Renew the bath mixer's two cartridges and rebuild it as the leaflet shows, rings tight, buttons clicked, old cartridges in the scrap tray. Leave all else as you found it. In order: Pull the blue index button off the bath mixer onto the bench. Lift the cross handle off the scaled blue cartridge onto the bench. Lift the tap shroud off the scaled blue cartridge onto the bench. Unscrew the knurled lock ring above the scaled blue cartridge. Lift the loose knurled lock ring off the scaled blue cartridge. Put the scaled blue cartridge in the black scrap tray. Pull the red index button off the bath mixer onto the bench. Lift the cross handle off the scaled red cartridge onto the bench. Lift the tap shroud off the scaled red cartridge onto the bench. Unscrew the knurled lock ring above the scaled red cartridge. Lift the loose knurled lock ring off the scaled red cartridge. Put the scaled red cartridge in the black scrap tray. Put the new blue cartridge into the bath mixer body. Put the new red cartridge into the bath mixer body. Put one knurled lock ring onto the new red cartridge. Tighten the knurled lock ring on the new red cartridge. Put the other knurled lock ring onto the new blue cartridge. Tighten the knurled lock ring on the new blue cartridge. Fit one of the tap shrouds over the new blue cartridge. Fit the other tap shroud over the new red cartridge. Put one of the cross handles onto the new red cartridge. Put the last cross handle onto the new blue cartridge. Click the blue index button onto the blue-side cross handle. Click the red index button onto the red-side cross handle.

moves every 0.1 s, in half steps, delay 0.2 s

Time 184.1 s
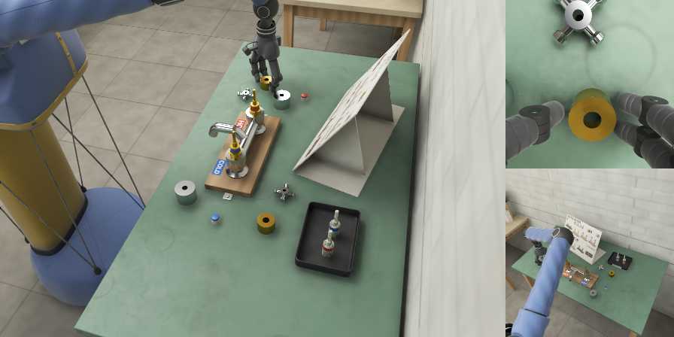C547 R503717558500600500452500588051t500463676i515536678m485536678e450590472

hold
Rt500508500i500491500m500492500
Rt500502500i500498500m500498500
Rt500511497i500491498m500491498
Rt500505500i500495500m500495500
Rt500503501
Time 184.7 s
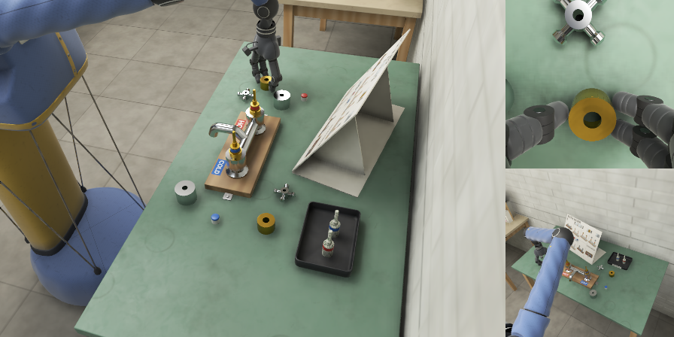C547 R503717558500600500452500588040t500469676i515531678m485531678e450590472

Rt500503500i500497500m500498500
Rt500514495i500489496m500490497
Rt500524490i500482493m500483494
R498490501500498500500t500524490i500481493m500482494
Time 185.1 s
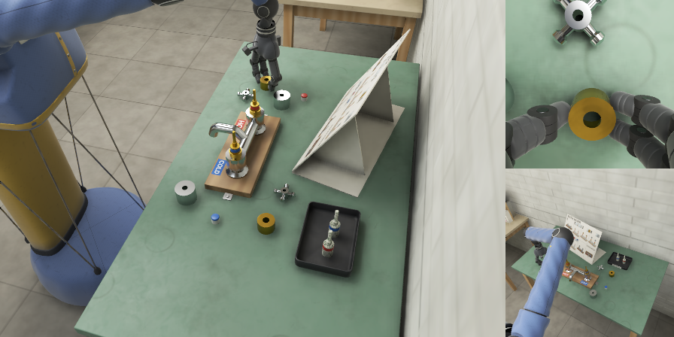C547 R503717558500600500452500588034t500471676i515528678m485528678e450590472

R498472501500490500500t500525490i500479493m500480493e495480507
R496454495499468498500m500480494e488456504
R494440487499436498500e482438499
R493434472500414500500e475424492
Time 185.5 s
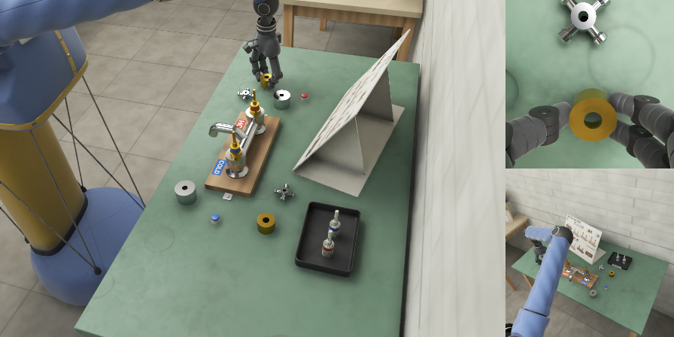C547 R503712558500600500442500582032t500473675i515528677m485527677e448584472

R492438461500406500500
R490442452500404500500
R489446447498404501500
R489448445498404501500e462426481
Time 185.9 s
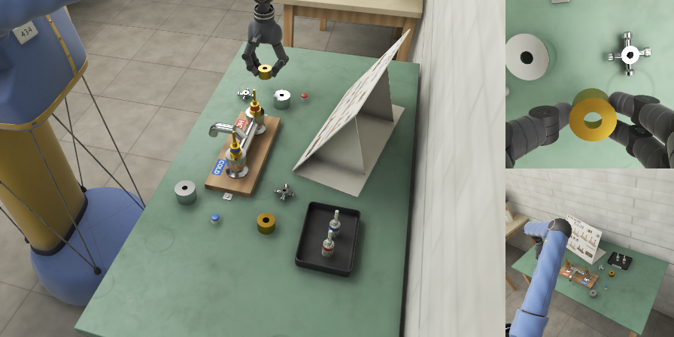C547 R501699549501600500403500525032t500473675i515528677m485527677e442566468

R488452443500402500500e461426483
R488452443500402500500
R488452440500402500500
R488454440497402500500
